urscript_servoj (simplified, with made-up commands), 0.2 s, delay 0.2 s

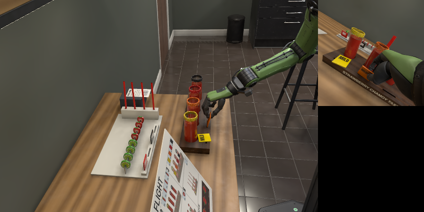R joints -27 33 114 -38 49, 396 -315 907, 27 6 -96, 92 -30 24, 0, tips 17 44 123, 22 59 124, 4 57 125, -10 40 66. Torso joints 850. Base. Camera 825 642 1644, -17 -82 -55, -97 24 -6
servoj([-0.4694, 0.5805, 1.9820, -0.6614, 0.8500])
rq_move(255)
set_thumb([0.017, 0.044, 0.123])
set_index([0.022, 0.059, 0.124])
set_middle([0.004, 0.057, 0.125])
set_ring([-0.010, 0.040, 0.066])
set_torso([0.850])
set_base([0.000, 0.000, 0.0000])

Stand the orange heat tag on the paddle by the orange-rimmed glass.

servoj([-0.4659, 0.5894, 1.9622, -0.6393, 0.8576])
set_thumb([0.017, 0.055, 0.118])
set_index([0.021, 0.051, 0.121])
set_middle([0.005, 0.051, 0.123])
set_ring([-0.010, 0.041, 0.065])
set_base([0.000, 0.000, -0.0002])
